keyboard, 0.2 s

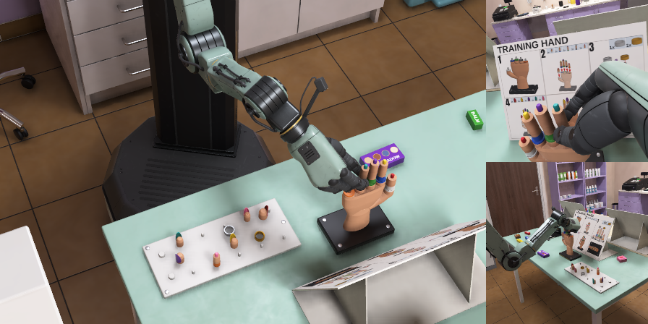R 262 1356 1005, 70 70 14, 20 -1 -98, 2, tips 20 43 149, 22 73 150, 8 55 76, -13 52 68. Base. Camera 1562, 1 79 61, 100 -1 0

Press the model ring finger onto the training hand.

> f1 x2 thumb 0 3 -1 index 1 -3 -1
